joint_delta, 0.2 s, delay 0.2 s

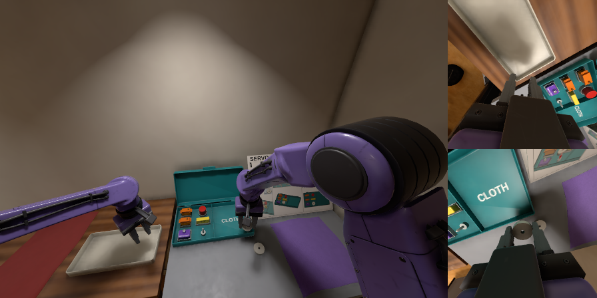R joints 150 -7 4 109 18 -48 32, 480 -201 893, 0 -1 -100, -29 -96 1, 41. L joints 122 37 53 98 -41 -85 113, 520 180 912, 0 0 -100, 63 -77 0, 29. Torso joints 683. Base. Camera 139 -22 1427, 85 -21 -47, -24 -97 0

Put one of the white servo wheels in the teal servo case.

R403428622309481411615460 L499499500499500500500500 B500500500
